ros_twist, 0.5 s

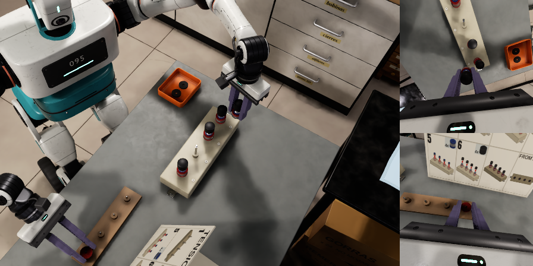R 592 -270 34, 70 26 -67, 35 -94 0, 31. L 550 280 144, 0 0 -100, -100 -9 0, 29. Base. Camera 957 -275 1135, -36 36 -86, 63 77 6

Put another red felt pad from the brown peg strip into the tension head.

right_twist: {linear: {x: -0.001, y: 0.003, z: 0.093}, angular: {x: 0.00, y: 0.00, z: 0.00}}
right_gripper: {position: 0.021}
left_twist: {linear: {x: 0.000, y: 0.000, z: 0.000}, angular: {x: 0.00, y: 0.00, z: 0.00}}
left_gripper: {position: 0.000}
cmd_vel: {linear: {x: 0.000, y: 0.000}, angular: {z: 0.000}}
